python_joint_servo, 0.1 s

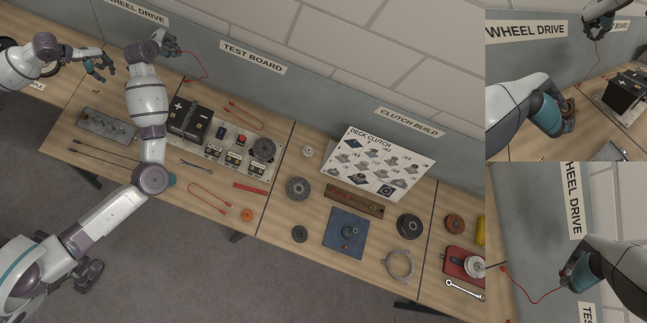R joints 109 22 -58 67 33 -70 -12, 1046 -163 344, 44 -53 -73, 81 59 6, 0, tips 21 46 153, 25 72 154, 9 55 79. L joints 85 33 -40 91 66 -73 40, 849 70 220, -11 -51 -85, -98 19 1, 15, tips 21 -33 153, 23 -83 155, 9 -54 93. Torso joints 450. Base. Camera 310 -638 1585, 34 1 -94, 45 -88 15
right.servo_j([1.895, 0.378, -1.016, 1.165, 0.571, -1.222, -0.212])
right.gripper.move(0.000)
right.move_thumb(0.021, 0.046, 0.153)
right.move_index(0.025, 0.072, 0.154)
right.move_middle(0.009, 0.055, 0.079)
left.servo_j([1.485, 0.571, -0.704, 1.596, 1.154, -1.267, 0.704])
left.gripper.move(0.015)
left.move_thumb(0.021, -0.033, 0.153)
left.move_index(0.023, -0.083, 0.155)
left.move_middle(0.009, -0.054, 0.093)
torso.move(0.450)
base.move(0.000, 0.000, 0.000)

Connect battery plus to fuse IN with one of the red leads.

right.servo_j([1.932, 0.393, -0.977, 1.193, 0.673, -1.239, -0.330])
right.move_thumb(0.024, 0.062, 0.148)
right.move_index(0.027, 0.057, 0.149)
left.servo_j([1.466, 0.554, -0.707, 1.588, 1.139, -1.238, 0.705])
left.move_index(0.023, -0.082, 0.155)
left.move_middle(0.009, -0.054, 0.092)
